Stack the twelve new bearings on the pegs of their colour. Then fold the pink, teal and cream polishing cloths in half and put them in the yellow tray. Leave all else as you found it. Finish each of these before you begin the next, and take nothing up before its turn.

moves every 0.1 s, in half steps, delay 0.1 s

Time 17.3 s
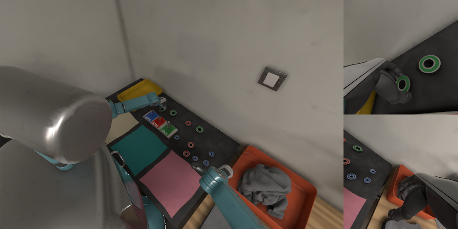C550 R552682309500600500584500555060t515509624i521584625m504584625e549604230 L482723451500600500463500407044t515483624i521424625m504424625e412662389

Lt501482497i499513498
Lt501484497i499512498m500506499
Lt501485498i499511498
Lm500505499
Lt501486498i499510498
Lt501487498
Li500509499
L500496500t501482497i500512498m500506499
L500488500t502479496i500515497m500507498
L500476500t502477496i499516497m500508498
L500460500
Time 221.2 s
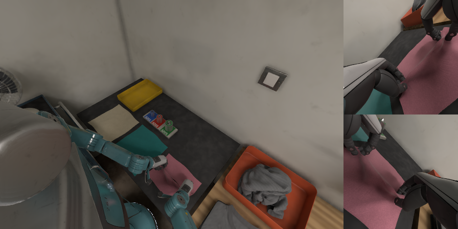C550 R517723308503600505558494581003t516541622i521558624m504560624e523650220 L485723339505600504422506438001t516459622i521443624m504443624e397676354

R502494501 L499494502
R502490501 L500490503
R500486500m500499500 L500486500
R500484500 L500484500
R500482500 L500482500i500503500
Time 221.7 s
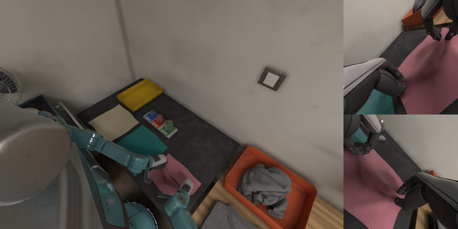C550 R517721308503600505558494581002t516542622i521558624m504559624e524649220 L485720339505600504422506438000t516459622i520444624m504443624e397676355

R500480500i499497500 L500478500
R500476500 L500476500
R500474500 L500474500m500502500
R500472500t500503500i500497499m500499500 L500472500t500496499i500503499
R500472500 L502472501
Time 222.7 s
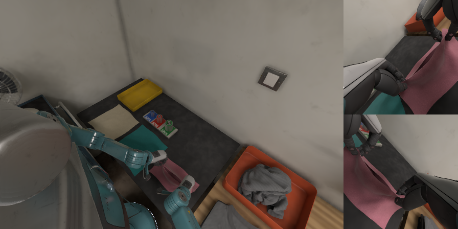C550 R517709308503600505558494581001t516542622i521557625m504558625e527644218 L485708339505600504422506438000t516459623i521444625m504444624e399675356

R500500500i500495498
Lt500494498i500505498
Rt500505498
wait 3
R500496500e505492504 L500496500
R500490500 L500490500
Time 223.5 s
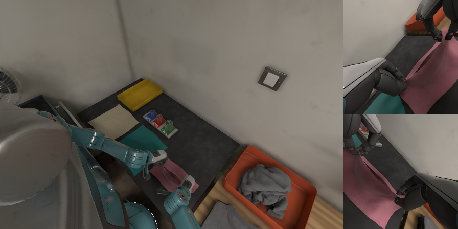C550 R517708308503600505558494581000t516542622i521557624m504558624e527644219 L485708339505600504422506438000t517459623i521444625m504445625e399675356

R500480500499500502500 L500480500499500502500
R498474499 L498472499e513494509
R500470497497500500500 L498470499497500503500
R500468497496500502500 L498470499
R500468500 L498468499497500503500
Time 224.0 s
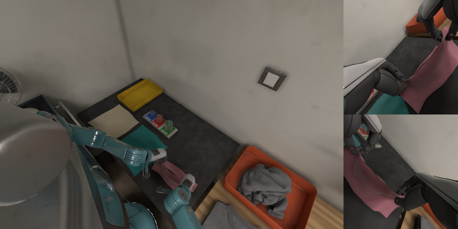C550 R517703307503600504558495581000t516542622i521557624m504558624e528641219 L485703339503600503421504438000t517459623i521444625m504445625e402674357

R498470499 L498468499
R498470499499500502500 L498470499497500503500
R498470499497500503500 L500470500
R498468499496500502500 L500470500499500502500
R501470498 L498470499497500503500
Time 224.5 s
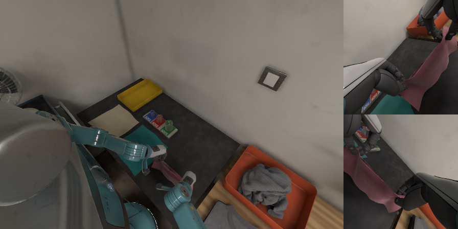C550 R516695307501600502558498581000t516542622i521557624m504558624e530637219 L484695338501600501421502438000t517459623i521444625m504445624e405673358

R500478500499500502500 L498478499
R500486500 L500486500
hold
L500498500
hold
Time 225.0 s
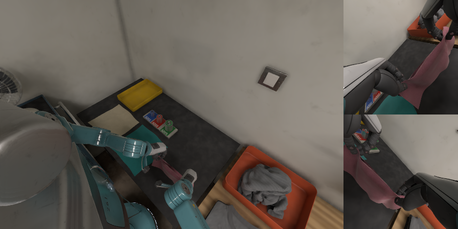C550 R516690307500600500558500581000t516542622i521557624m504558624e531635219 L484690338500600500421500438000t517459623i521444625m504445624e408673358

hold
hold
hold
hold
hold
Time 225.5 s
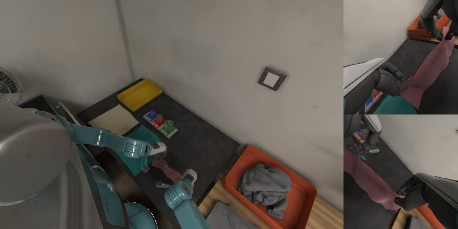C550 R516690307500600500558500581000t516542622i521557624m504558624e531635219 L484690338500600500421500438000t517459623i521444625m504445624e408673358

hold
hold
hold
hold
R505500504e502492504 L505500504501500498500
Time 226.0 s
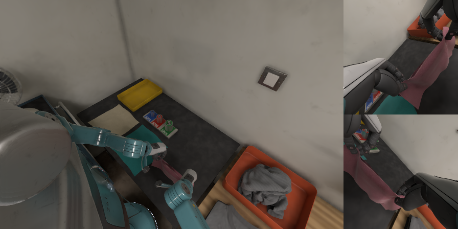C550 R516690307500600500558500581000t516542622i521557624m504558624e531635219 L484690338500600500421500438000t517459623i521444625m504445624e408673358

R511500509501500498500 L508500509
R517502517505500497500 L516502519504500495500
R525502527508500494500 L525504527507500492500
R531502535509500492500 L531504535508500491500
R536504538511500494500 L536504538508500491500
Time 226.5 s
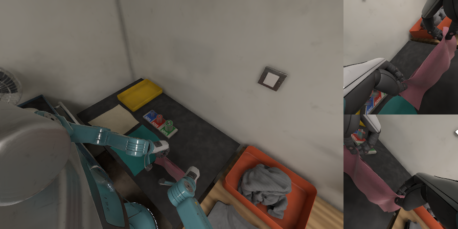C550 R521690311503600504558495581000t516542622i521557624m504558624e531634220 L489690342504600503421505438000t517459623i521444625m504445624e408672359

R536506538511500494500 L536504541509500489500e504490520
R537504537512500492500 L537504540508500488500e503490518
R537502540512500492500 L536504538508500488500e502492513
R537502540512500492500 L534502540509500489500e502492510
R537504540512500492500 L534504540509500489500e502492510
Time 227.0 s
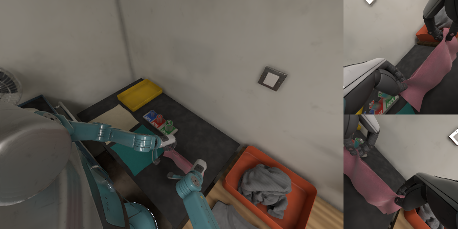C550 R532691323511598515557482580000t516542622i521557624m504558624e530637225 L500691354514598511423518439000t517459623i521444625m504445624e409669363

R538504538512500492500 L537504540508500488500
R538504538512500492500 L537504540508500488500
R537506540511500491500e495506525 L536504538509500489500
R537506540511500491500 L536504538509500489500
R537504540512500492500 L536506538508500488500
